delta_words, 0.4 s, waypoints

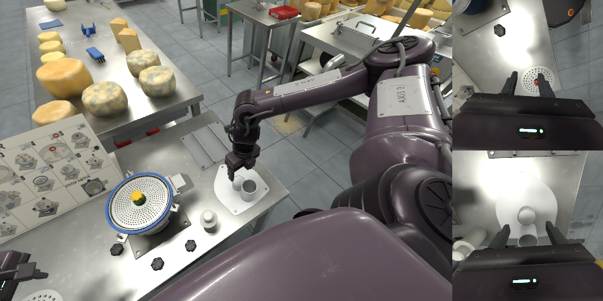R 54 601 371, 0 100 0, 80 0 60, 76. L -419 526 21, 0 100 0, 13 0 -99, 42. Base. Camera 709, 0 79 61, 100 0 0

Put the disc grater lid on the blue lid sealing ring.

R left 4 down 79 near 1 tipaway 0 L right 0 B500500500
